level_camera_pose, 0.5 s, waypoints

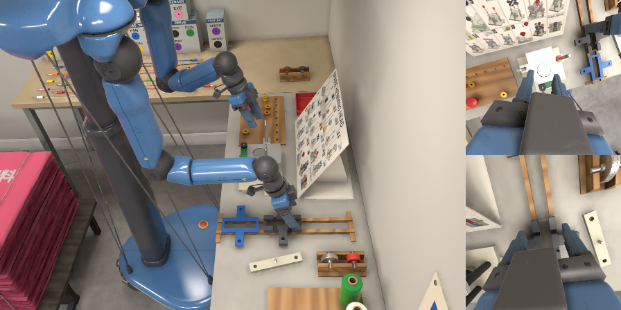R 87 1099 850, 34 94 -2, -5 0 -100, 74. L -10 932 1129, 36 91 -20, -49 0 -87, 38. Base. Camera 1175, -6 69 72, 100 9 0
R522775463534594498495500400074 L498733532536591480451500413038 B500500500

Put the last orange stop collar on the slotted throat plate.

L493745572530591471431500428038
